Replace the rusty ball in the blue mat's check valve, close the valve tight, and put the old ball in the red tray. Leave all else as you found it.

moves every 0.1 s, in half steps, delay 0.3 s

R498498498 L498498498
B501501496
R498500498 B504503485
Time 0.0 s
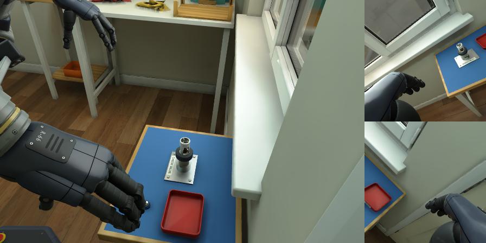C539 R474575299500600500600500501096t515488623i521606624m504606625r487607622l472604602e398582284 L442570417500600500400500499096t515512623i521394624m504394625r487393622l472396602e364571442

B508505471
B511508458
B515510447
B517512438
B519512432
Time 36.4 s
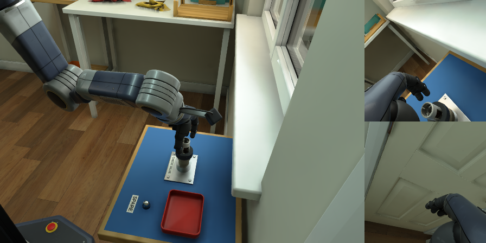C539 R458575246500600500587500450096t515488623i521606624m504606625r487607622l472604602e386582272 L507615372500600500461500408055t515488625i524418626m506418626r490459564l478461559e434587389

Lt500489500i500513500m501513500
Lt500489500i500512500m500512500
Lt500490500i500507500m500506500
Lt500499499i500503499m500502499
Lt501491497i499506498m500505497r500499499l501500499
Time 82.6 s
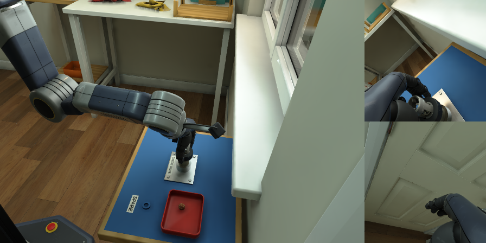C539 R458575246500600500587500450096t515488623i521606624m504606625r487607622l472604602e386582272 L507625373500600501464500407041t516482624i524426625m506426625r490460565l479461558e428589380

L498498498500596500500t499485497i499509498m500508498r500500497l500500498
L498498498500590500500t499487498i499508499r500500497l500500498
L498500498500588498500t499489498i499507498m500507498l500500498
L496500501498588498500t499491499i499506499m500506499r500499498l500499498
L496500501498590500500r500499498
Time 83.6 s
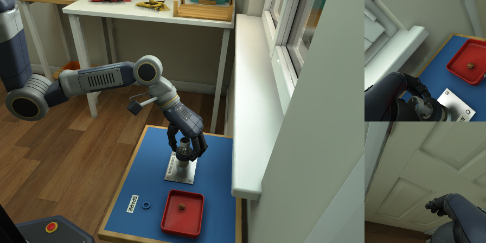C539 R458575246500600500587500450096t515488623i521606624m504606625r487607622l472604602e386582272 L508625373500600501417500555041t515482625i524425625m506426626r490460557l479460552e413592385

L496500501500606502500
L496500501500606502500t500492498i500505499m501505498
L496498501500606502500t500492499
L496498501500606502500l500500501
L496498503500606500500t501488498i500506499m500507498
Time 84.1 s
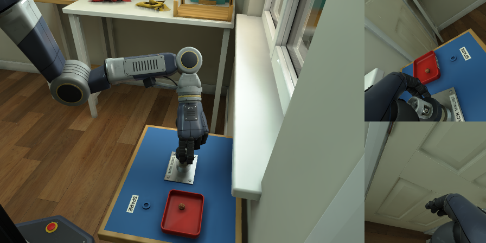C539 R458575246500600500587500450096t515488623i521606624m504606625r487607622l472604602e386582272 L508625372501600500502500600041t514482625i523426625m506426626r490458556l478458551e437585394

L498498502500604500500t502484497i499507499m500508498
L498498502500594500500t502483497l501500500
L498498500500556500500t502484497i499508499
Lt502485498
hold
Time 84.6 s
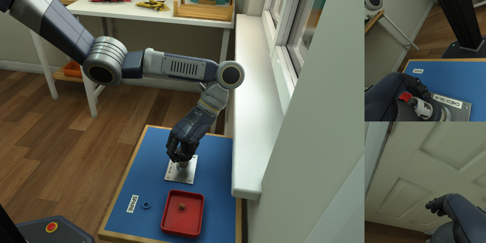C539 R458575246500600500587500450096t515488623i521606624m504606625r487607622l472604602e386582272 L507625372500600500586500551041t514482624i524427625m506426625r490457556l478458551e459570395

L496498503t501487498i499507499
Lt502488498i500506499m500507499
Lt502489498i500505499m500506499
Lt501493499i500503499m500504499
L498498500500496500500t500498500i499501500m500501500
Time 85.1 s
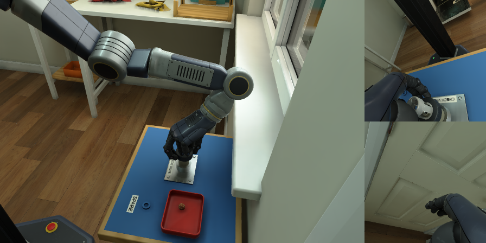C539 R458575246500600500587500450096t515488623i521606624m504606625r487607622l472604602e386582272 L507625372500600500596500529041t514482624i524427625m506426625r490457556l478458551e462567393

L498498500500486500500t500501500i499499500m500499500
L498498500500464498500t500502500i500498500m500498500
L498498500500442498500t500503500i500497500m500497499
L498500500500420500500t500504500i500495500m500496499
L498500498500404500500t501504500i500494500m500494500r500502504l500500503
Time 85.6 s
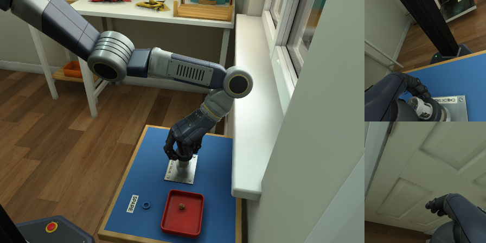C539 R458575246500600500587500450096t515488623i521606624m504606625r487607622l472604602e386582272 L507625373499600500593501536043t513484624i524426626m506425626r490457556l478458551e462567393

L498498498500400500500r500501504l501502505
L496498501500400500500r500502507l501503504
L496498501500398498500l501502504
L498498498500398498500t501500500r500501505l500500503
L498498498500400500500r500500502l500500503
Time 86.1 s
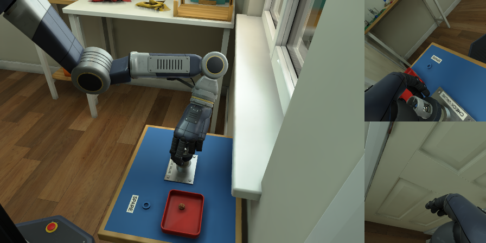C539 R458575246500600500587500450096t515488623i521606624m504606625r487607622l472604602e386582272 L508625373500600500536500593055t514488624i524419625m506418625r490459560l479459555e448578396

L498500498500400500500r500500502
L498500498500400500500
L498498498500400500500
L498498498500404500500
L498500498502406500500
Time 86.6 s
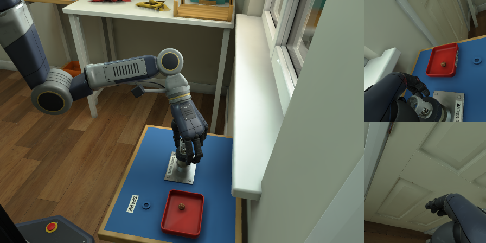C539 R458575246500600500587500450096t515488623i521606624m504606625r487607622l472604602e386582272 L507625373500600500443500582055t515488624i524419625m506418625r490460565l479461559e424590389

L498500498502410500500
L500500498500412500500
L500498498500436498500
L500498498502472498500
hold
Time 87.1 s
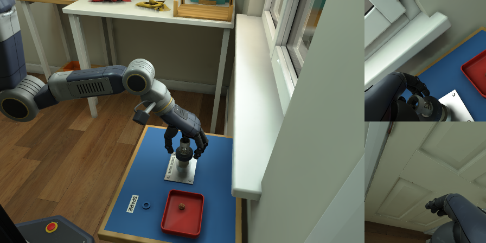C539 R458575246500600500587500450096t515488623i521606624m504606625r487607622l472604602e386582272 L507625373500600500400500506055t515488624i524419625m506418625r490460566l479461559e406592384

hold
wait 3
L496500499
hold
hold
Lt500499500i500501500m500501500
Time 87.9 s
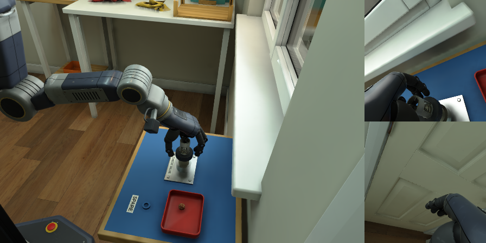C539 R458575246500600500587500450096t515488623i521606624m504606625r487607622l472604602e386582272 L507625373501600500401501485055t515488624i524419625m506418625r490460566l479461559e406592384

L500500500t500491500i500509500m500510500
Lt500488500i500512500m500512500
L500498500t500488500i500511500m500511500
L500498500t501491498i499504499m500503498r500500499
L498498500500502502500t502475493i498510497m500510495r500500497l500500498
L498498500500504502500t504460486i498517495m499516493
